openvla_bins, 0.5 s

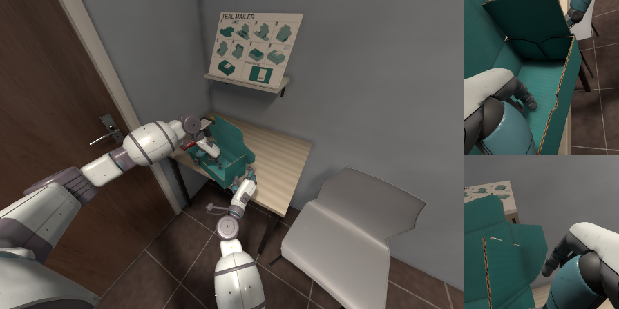R 51 94 729, -1 -43 90, 73 -62 -28, 35, tips 24 21 154, 21 98 154, 9 54 93. L -129 56 824, -24 69 68, -97 -20 -15, 71, tips 21 2 153, 20 -125 152, 9 -54 93. Base. Head 18 44. Camera 1425, 0 -72 -69

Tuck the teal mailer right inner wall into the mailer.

120 125 122 134 166 65 99 126 125 128 128 128 128 128 128 128 128 128 128 128 128 128 146 128 128 128 128 134 130 128 128 128 128 128 128 128 128
